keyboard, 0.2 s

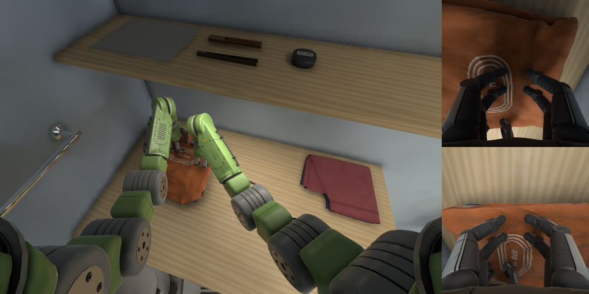R -75 723 443, -3 100 8, -26 7 -96, 30, tips 18 -23 147, 18 23 146, -18 23 147, -18 -23 147. L -192 724 528, 7 100 7, 25 -8 96, 30, tips 19 23 147, 18 -23 147, -18 -23 147, -18 23 147. Base. Head 0 54. Camera 797, 0 82 58, 100 0 0

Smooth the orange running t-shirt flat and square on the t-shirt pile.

R> f9 L> a1 f11
